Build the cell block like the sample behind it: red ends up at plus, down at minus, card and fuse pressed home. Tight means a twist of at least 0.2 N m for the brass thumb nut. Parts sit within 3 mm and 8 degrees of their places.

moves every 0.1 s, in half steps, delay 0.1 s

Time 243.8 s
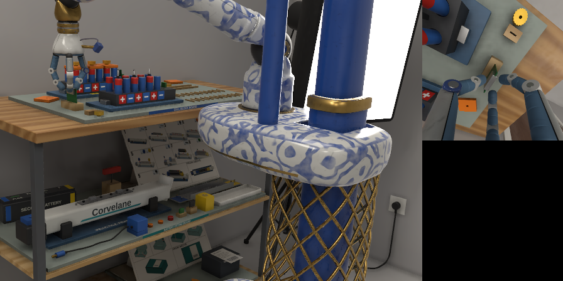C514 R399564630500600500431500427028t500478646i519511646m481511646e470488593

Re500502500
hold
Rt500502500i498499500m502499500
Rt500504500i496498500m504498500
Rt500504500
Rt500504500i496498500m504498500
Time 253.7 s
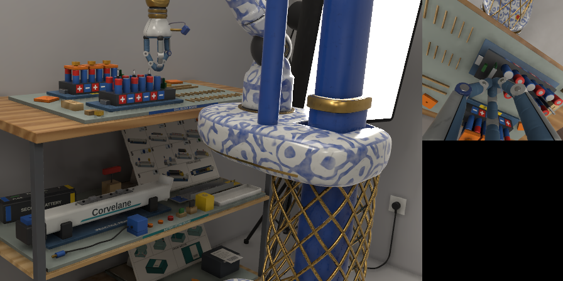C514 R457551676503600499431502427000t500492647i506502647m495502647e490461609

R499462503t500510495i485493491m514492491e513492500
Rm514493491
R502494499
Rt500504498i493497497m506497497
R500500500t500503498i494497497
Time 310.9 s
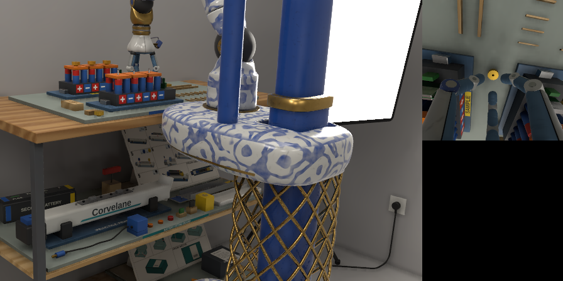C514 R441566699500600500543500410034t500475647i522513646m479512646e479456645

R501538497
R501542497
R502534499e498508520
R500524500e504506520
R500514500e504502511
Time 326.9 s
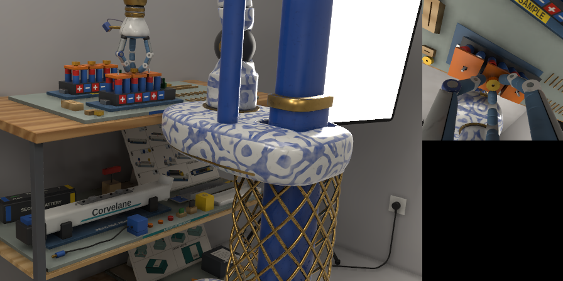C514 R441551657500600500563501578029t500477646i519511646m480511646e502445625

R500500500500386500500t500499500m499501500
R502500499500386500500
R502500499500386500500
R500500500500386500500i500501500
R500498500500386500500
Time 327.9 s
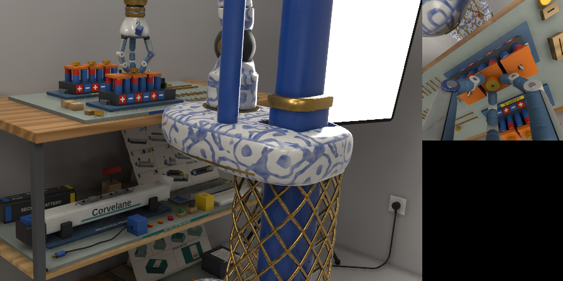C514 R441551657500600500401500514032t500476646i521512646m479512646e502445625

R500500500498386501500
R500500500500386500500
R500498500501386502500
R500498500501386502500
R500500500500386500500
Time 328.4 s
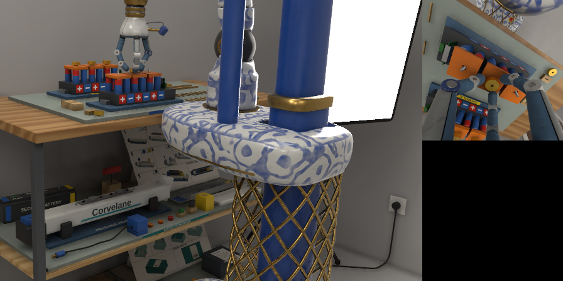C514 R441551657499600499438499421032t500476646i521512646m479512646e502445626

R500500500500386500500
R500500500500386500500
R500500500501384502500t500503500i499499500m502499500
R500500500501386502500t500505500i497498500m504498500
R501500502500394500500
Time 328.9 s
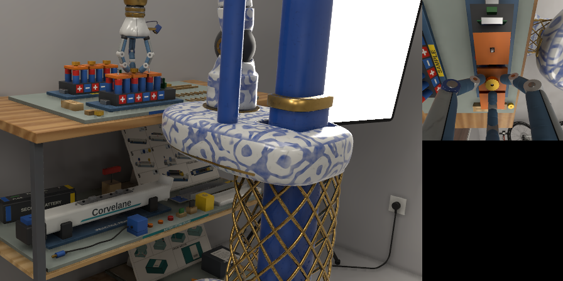C514 R441551657499600499529499404032t500476646i521512646m479512646e502445626

R500498500500432500500t500505500i497498500m504498500
R500500500500482500500t500499500i497498500m504498500
R502500499500544500500t500499500i496498500
R502500499500590500500t500504498i497498498m503498498
R500500500500610500500t500509496i494496496m506495496
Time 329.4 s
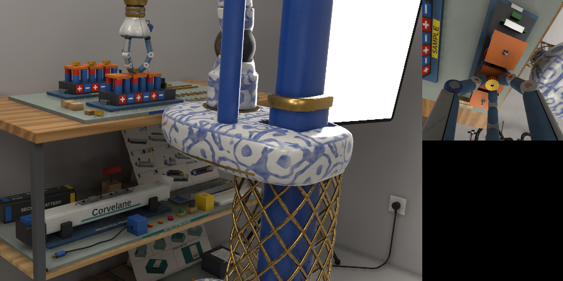C514 R441551658500600499561499421024t500479647i517510647m484510647e502445626

R498500501500614500500t500513495i490495495m510492494
R500498500500616500500m510491494
R500498500499614498500t500511496
R500498500499614498500
R500498500500614500500m509490494
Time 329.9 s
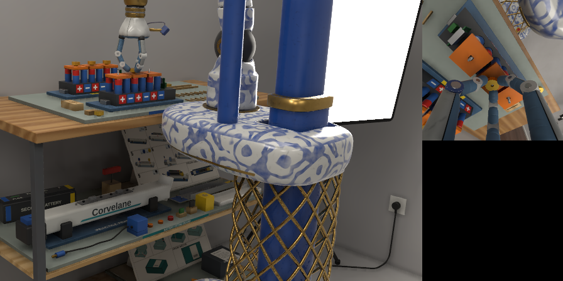C514 R441551658499600499463499407021t500481646i515509646m485510646e502445626

R500498500500614500500
R500498500500614500500
R500498500500616500500
R502498499500614500500
R502498499500614500500
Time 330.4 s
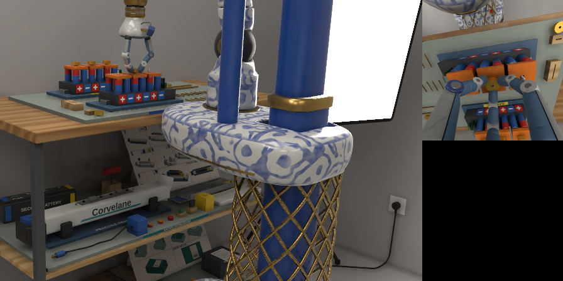C514 R441551658499600500401499486021t500481647i515509646m485510646e502445626

R500498500500614500500
R500498500498614501500i492493495m509489494
R502498499498614501500
R502498499500616500500
R502498499499616498500
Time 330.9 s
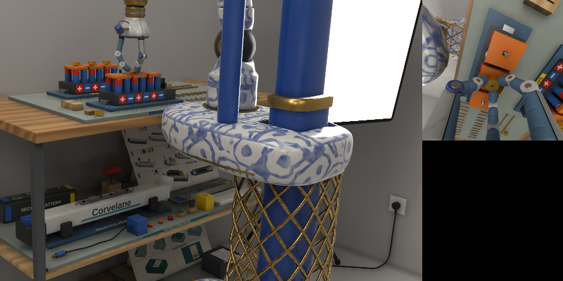C514 R441551658499600499447500585021t500482647i516509646m484510646e502445626

R502498499500614500500
R501498497500614500500
R501498497500614500500
R499498498500614500500
R501498497500614500500i491495495m508488494
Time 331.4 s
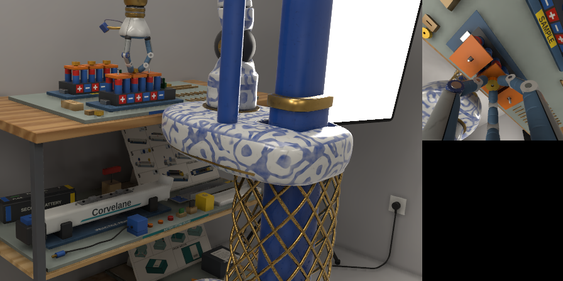C514 R441551658499600499548501588021t500482647i516509646m485510646e502445625

R501498497500614500500
R499498498500614500500
R499498498499614498500
R499498498499614498500
R499498498500606500500
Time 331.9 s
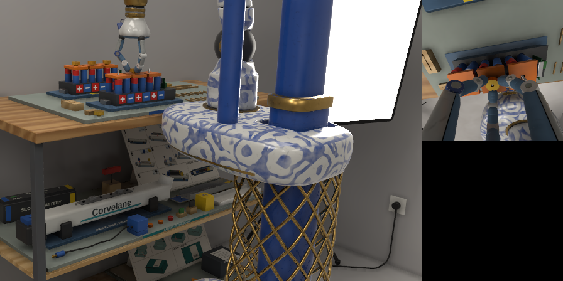C514 R441551658500600499600500502021t500482647i516510645m484510646e502445625

R501498497500568500500
R499498498500526500500
Ri492495496
hold
R499498498500490500500t500508497i494496498m507492496
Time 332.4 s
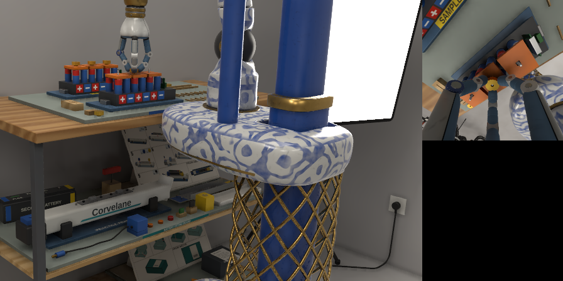C514 R441551658499600499592500461021t500481647i516509645m484509646e502445625

R499498498500452500500t500503499i498499499m502497499
R499498498500410500500t500499500i501500500m499500500
R499498498500388500500t500499500i501500500m499501500
R500498500500384500500t500498500i501500500m498501500
R500500500500386500500t500498500i502500500m498502500
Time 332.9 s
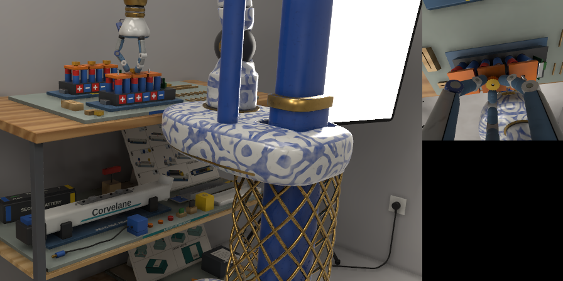C514 R441551657500600499597501525025t500480647i517511646m483510646e502445625

R500500500500386500500t500497500i503501499m497502500
R500500500500384500500m498501500
R500500500499386503500t500498500
R500500500498386501500i501500500
R501498502500386500500i501500501m499501500
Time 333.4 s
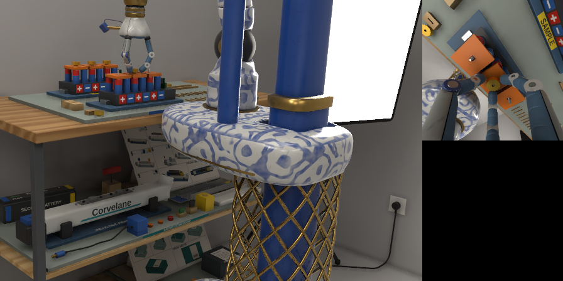C514 R441551657499600499526501597031t500476647i520512645m480512646e502445625

R501500502500386500500
R502500499500386500500
R500500500500386500500t500500499
R500500500501386502500
R500500500500386500500
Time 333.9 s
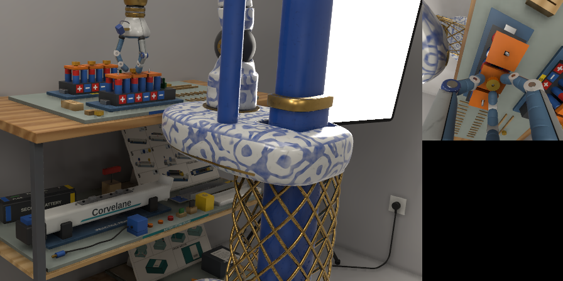C514 R441551658500600499429500570032t500476647i521512646m479512646e502445626

R500498500500386500500
R498498501500386500500
R500500500500386500500
R500500500500386500500
R500500500500386500500
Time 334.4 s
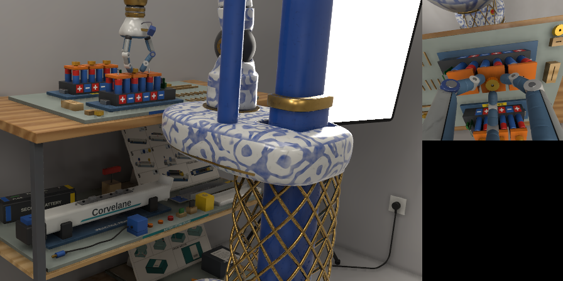C514 R441551657500600499404499473033t500476646i521512646m479512646e502445626

R500500500500386500500
R500500500500386500500
R500500500500386500500
R502500499500386500500
R502498499501386502500
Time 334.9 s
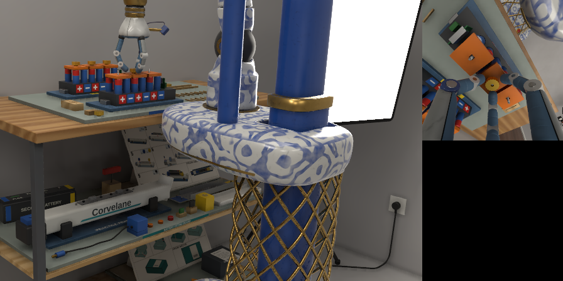C514 R441551658500600499466499406033t500476646i521512646m479512646e502445626

R500498500501386502500t500502500i498499500m502499500
R500500500500386500500t500504500i496498500m504497500
R500500500500392500500
R500500500500432500500t500504500i496498500m504497500
R500500500500482500500t500499500i496498500m504498500
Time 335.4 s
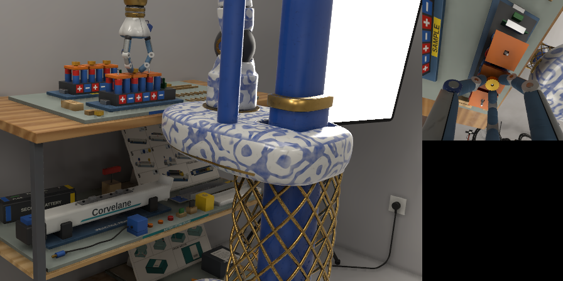C514 R441551657500600499568500427025t500479646i518510646m483510646e503445626

R500500500500544500500t500501500i499499500m501500500
R500500500500590500500t500505498i495497497m505497497
R500500500500610500500t500509497i491495495m509494495
R500500500500614500500t500510496i488494494m511492494
R500498500500614500500t500509496i489495495
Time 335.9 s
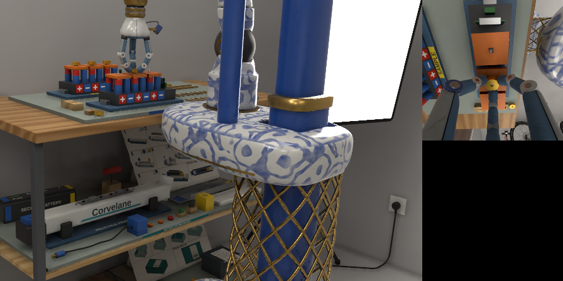C514 R441551657499600499516499401021t500480646i516509646m485510646e502445626

R500498500500616500500
R500498500499616498500
R500498500499614498500
R501498502500614500500
R502498499500616500500
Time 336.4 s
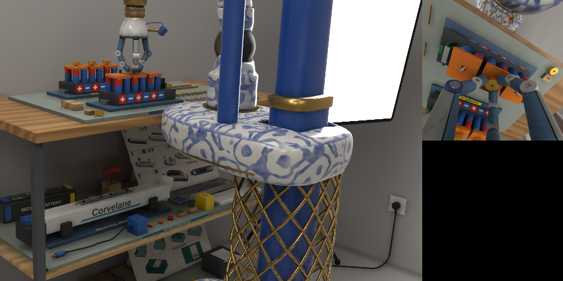C514 R441551657500600499422499438021t500481646i515509646m485510646e502445626

R502498499500614500500
R502498499500614500500
R502498499500614500500
R502498499498614501500
R502498499498614501500i490495495m511491494
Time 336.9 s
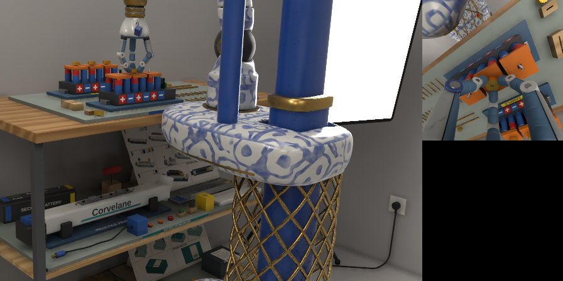C514 R441551658499600500407500537021t500481646i515509646m485510646e502445626

R502498499500616500500
R502498499499616498500
R502498499499614498500
R501498497500614500500
R501498497500614500500e499500490
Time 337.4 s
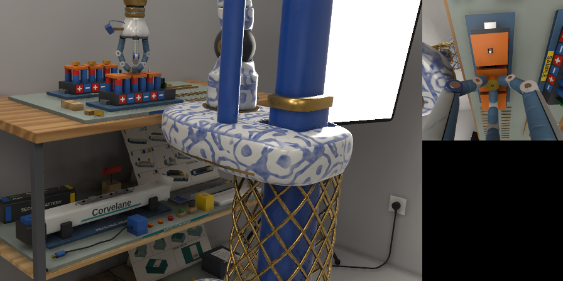C514 R441551658500600499486501599021t500481646i516509646m485510646e502445626

R501498497500616500500
R499498498500614500500
R502498499500614500500
R501498497500614500500
R499498498500614500500i489496495m510490494
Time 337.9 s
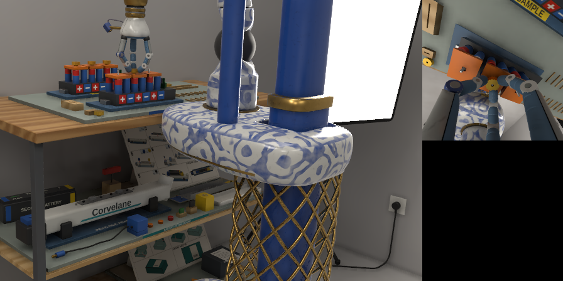C514 R441551658500600499580501561021t500481646i516509646m485510646e502445625

R499498498500614500500
R499498498500614500500
R500498500500608500500
R500498500500568500500
R499498498500526500500
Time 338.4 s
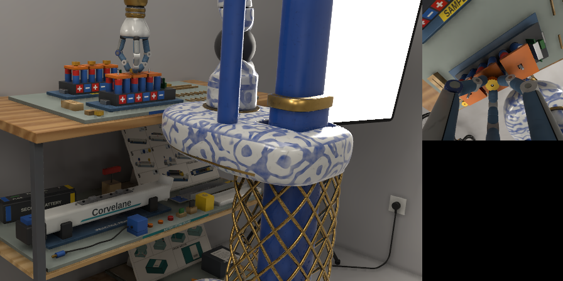C514 R441551658499600499596500473021t500481646i516510646m485510646e502445624

hold
hold
R500498500500452500500t500506497i491497496m507493495
R500498500500404500500t500502499i497499499m503498499
R500498500500384500500t500499500i501500500m500501500
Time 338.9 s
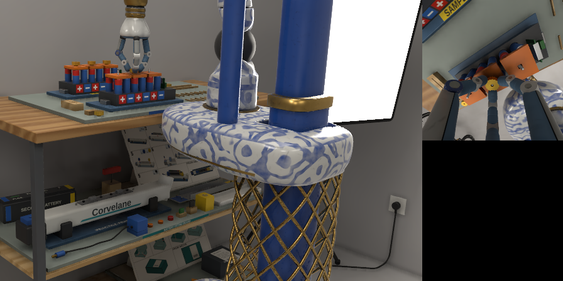C514 R441551658500600499599500484021t500481646i515510646m484509646e502445624

R499498498500384500500t500499500i502500500m500501500
R500498500500386500500t500498500i502500500m499502500
R501500502500386500500t500498500i502500500m498502500
R500500500498384501500t500498500i502500500
R500500500498384501500m498501500
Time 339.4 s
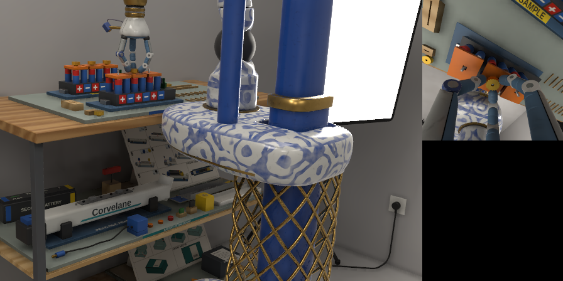C514 R441551658500600500562500578027t500478646i518512646m482511647e502445625

R500500500501386502500t500499500i502501500m497501500
R500500500501386502500t500499500
R500500500500384500500i502500500
R500500500500384500500t500499500i501500500
R500500500500384500500
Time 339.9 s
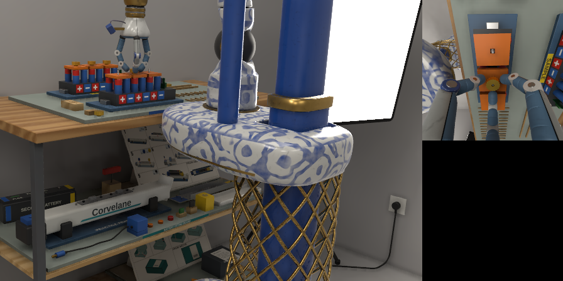C514 R441551658499600499462500592032t500476646i521512646m479512647e502445625

R501498502500384500500
R500498500500384500500
R500500500500386500500
R500500500500386500500
R500500500500384500500
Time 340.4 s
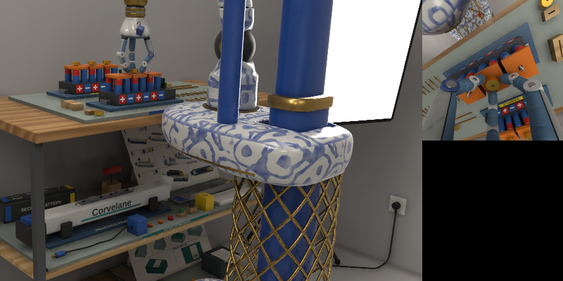C514 R441551658500600499401500512032t500476646i521512646m479512647e502445625

R500500500500384500500
R500500500500386500500
R500500500500386500500
R500498500500386500500t500502500i498499500m502498500
R500498500500386500500t500504500i496498500m504497500
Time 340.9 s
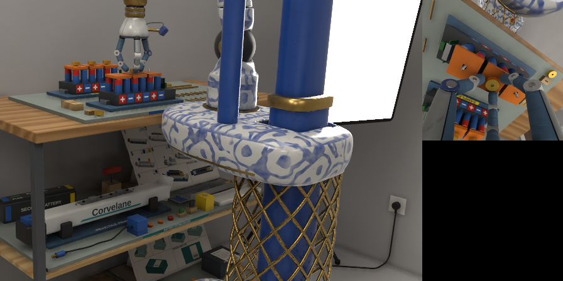C514 R441551658500600499433499426032t500476646i521512646m479512647e502445625

R500500500501392502500m504497500
R502500499500430500500t500504501i496497500m505497500
R502500499500482500500t500504501i496497500m504498500
R500500500500542500500t500500499i499499500m502499499
R500500500500590500500t500503497i495497497m507497496
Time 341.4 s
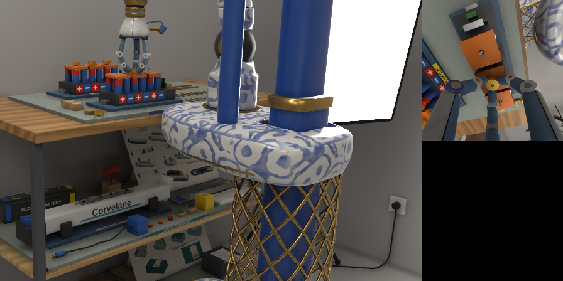C514 R441551658500600499494499400023t500480647i517509647m483509647e502445625

R500500500500610500500t500507496i490496495m510494494
R501500502500614500500t500510496i488495493m512491493
R501498502500614500500m511491494
R500498500500614500500t500508497m511490494
R500498500500614500500i489495495
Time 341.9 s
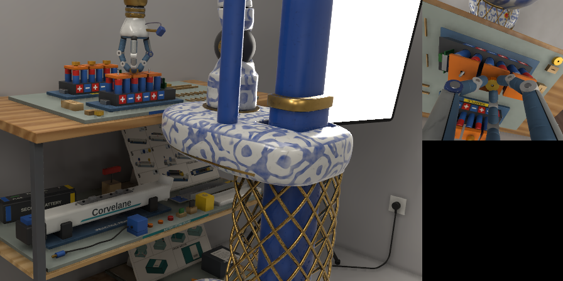C514 R441551658499600500413499452021t500481646i516508646m485511646e502445625

R501498502500614500500
R501498502498614501500i489496495
R502498499498612501500
R502498499500614500500m510489494
R502498499499614498500
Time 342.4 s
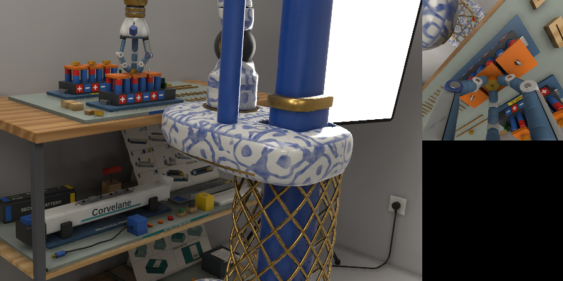C514 R441551658499600499414500551021t500481646i516509646m485510646e502445625

R502498499500614500500
R502498499500614500500
R502498499500614500500
R502498499500614500500
R502498499500614500500
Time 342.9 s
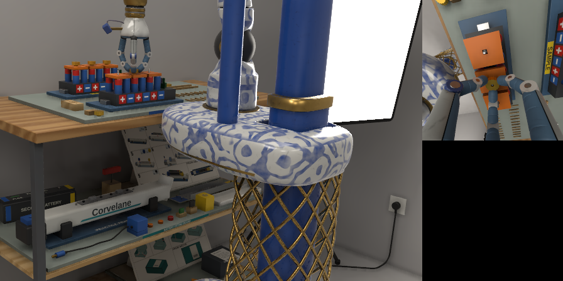C514 R441551658499600499502501600021t500481646i516509646m484510646e502445625

R502498499500614500500
R502498499500614500500i488496494m509488493
R501498497500614500500
R499498498500612500500
R500498500500614500500
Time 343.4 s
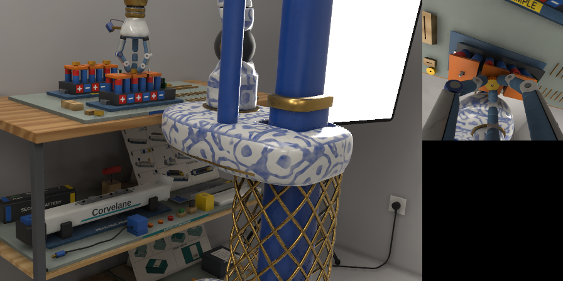C514 R441551658499600499582501557021t500481646i516508646m485510646e502445625

R499498498500614500500
R499498498500606500500t500507497i489499496m507489495
R500498500500568500500t500506497i490501497m505489496
R500498500500526500500t500507497i487501496m506489495
Rt500508496i485501494m508489494
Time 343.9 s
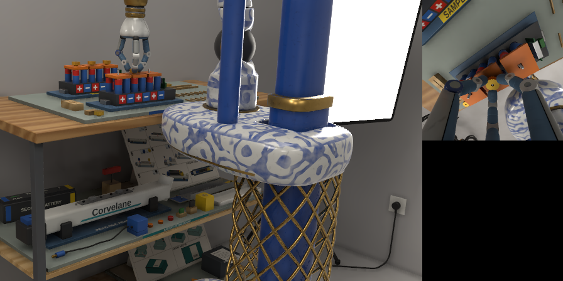C514 R441551658499600499595500469021t500481646i517508646m484509646e502445625

Rt500509496i487497494
Rt500507497i490497496m507492496
Rt500502499i497499499m502497499
Rt500499500i501500500m499500500
Rt500499500i501501500m499500500
Rt500498500i501501500m498501500
Rt500497500i502501500m498501500
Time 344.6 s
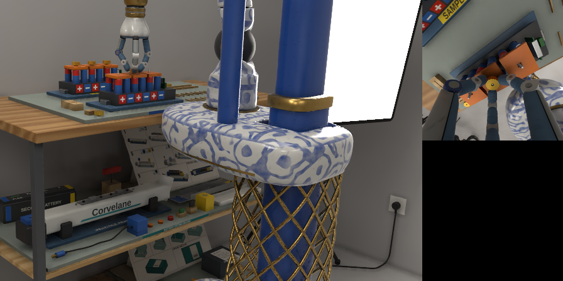C514 R441551658499600499595501469025t500479646i518510647m483509646e502445625

Ri502501500m498501500
Rt500499500i502502500m497501500
R500498500t500499500i502501500m498501500
R500480500m498501500
R500462500m499501500
R502460499
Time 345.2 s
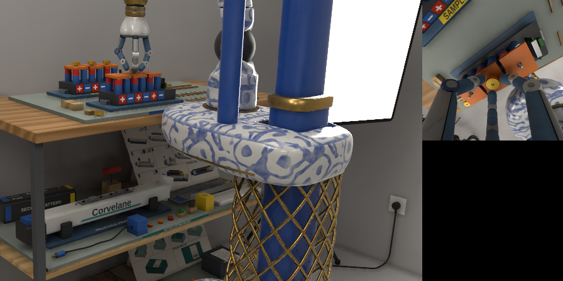C514 R441549658499600499595501469031t500476646i520512647m479511646e503445624

R502466499
R500480500m500501500
hold
hold
hold
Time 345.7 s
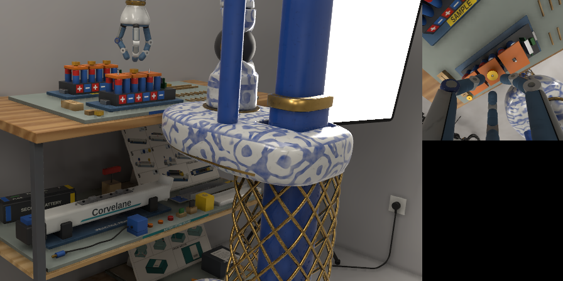C514 R441542658499600499595501469032t500476646i521512647m479512647e506444623

Rt500499500i501500500m499500500
Rt500491504i508504503m493504503
Rt500473506i524514505m477513505
Rt500457503i539523502m461522502
Rt500458497i540524497m459524497
Rt500468494i528516495
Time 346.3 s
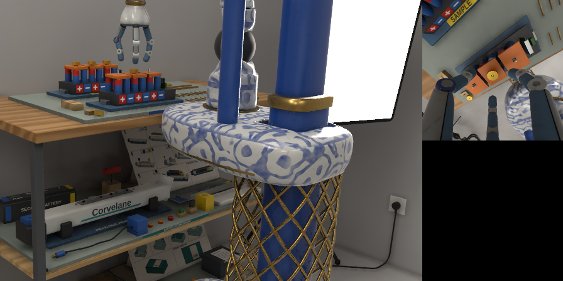C514 R441542658499600499595501469084t500449652i543525652m458524652e506444623

Rt500484496m486508496
hold
hold
hold
R500500500500470500500t500506500i498499500m502499500
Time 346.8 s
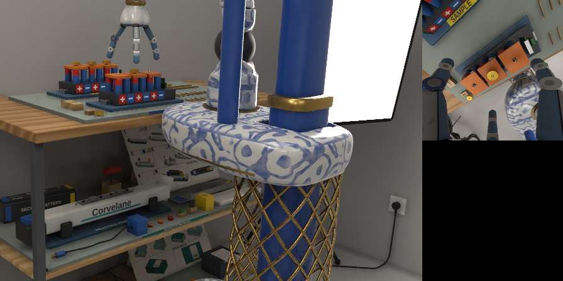C514 R441542658499600499595501469142t500418647i570541647m430541647e506444623

R500502500500438500500t500512500i493496500m507496500
R500504500500420500500t500512500i491495500m509495500
R500504500500412500500t500509499i491495499m509495499
R500502500500410500500t500506499i491495499m508495499
R500502500500408500500t500505500i491495500m509495500
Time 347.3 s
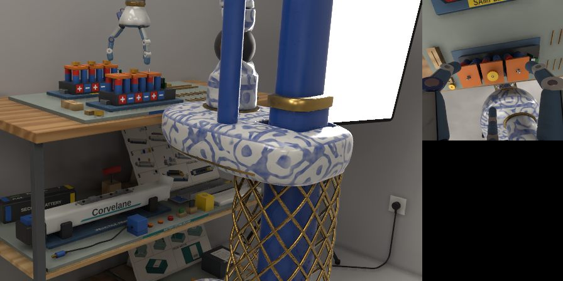C514 R441543658499600499597501522123t500431647i561535647m439535647e506444623

R500504500500408500500t500505500i490494500m510494500
R500504500500408500500t500506500i490494500m510494500
R500502500500410500500t500507500i490494500m510494500
R500502500500410500500t500508500i490494500m510494500
R500504500500410500500t500508500i490494497m510494497
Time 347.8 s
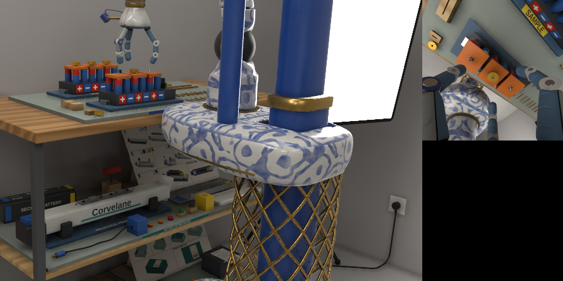C514 R441544657500600499548501588095t500441646i546527647m454527647e505444623

R500504500500408500500t500508500i490494493m510494493
R500502500500408500500t500508500i489494489m510494489
R500502500500408500500t500509498i489494489m511494489
R500504500500408500500t500511493i490495493m510494493
R500504500500408500500t500512490i492495497m509495497
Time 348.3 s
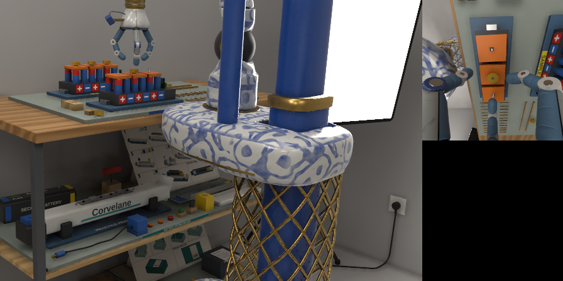C514 R441545657500600500466500594059t500454646i529517636m471517636e505444624

R500502500500408500500t500512489i498499499m502499499
R502502499500410500500t500511492i497498499m503499499
R502504499500410500500t500508496
R500504500500408500500t500506499m502499500
R498502501500408500500t500495503i497498499m503498499
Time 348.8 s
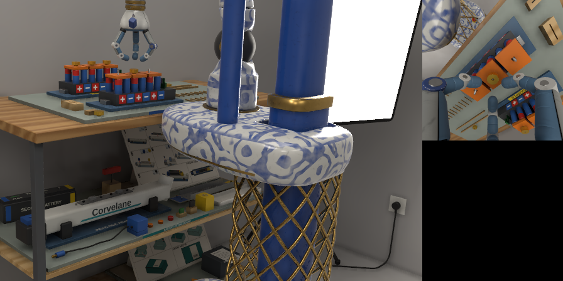C514 R441546657499600500411500545037t500471633i522513633m478513633e505444624

R497502499502410499500t500499500i491495495m509494495
R499502498502422499500t500503499i501500500m499500500
R500502500499436498500i503502501m497501501
R501500502500462500500
R500500500500486500500i502501501m498501501
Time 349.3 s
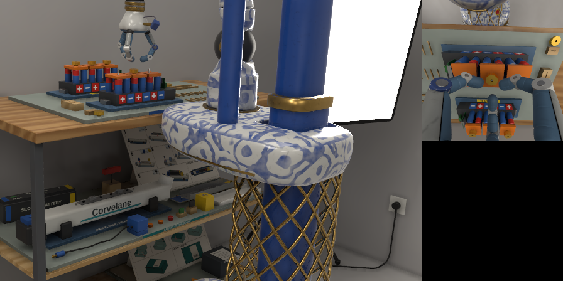C514 R441547657500600500407500464030t500475633i519511631m481511631e504444624

hold
hold
hold
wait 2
R501514502
R499528503
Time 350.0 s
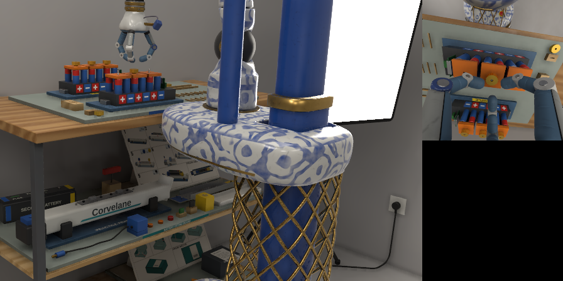C514 R441547657500600500409500458032t500476632i521512632m479512632e504444624

R499534503
R500530500501500502500
R500522500
R500514500
hold
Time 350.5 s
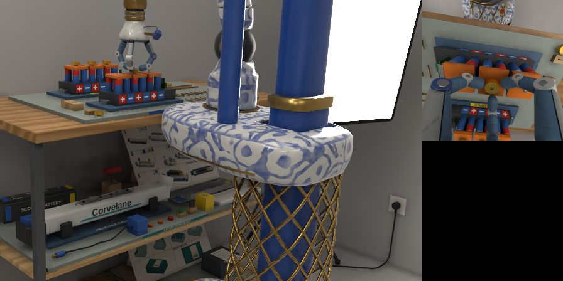C514 R441554658499600500409499458032t500476632i521512632m479512632e500445626

Rt500503500i498499500m502499500
Rt500505500i493496500m507496500
Rt500505500i492495500m506497500
Rt500499500i496498500
Rt500501499i497499498m503499498
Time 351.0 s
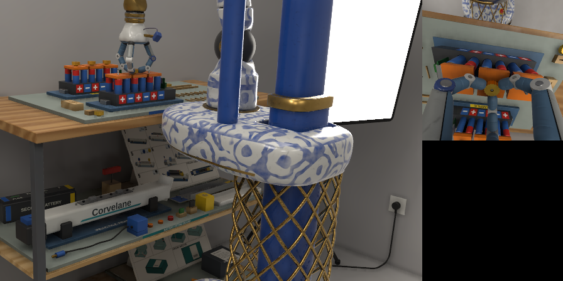C514 R441555658499600500409499458024t500479633i517510632m483509633e500445626

Rt500507495i490495493m510494493
Rt500513492i484491487m516491487
Rt500514492i482490486m518490486
R500498500500504500500
R500498500500522500500
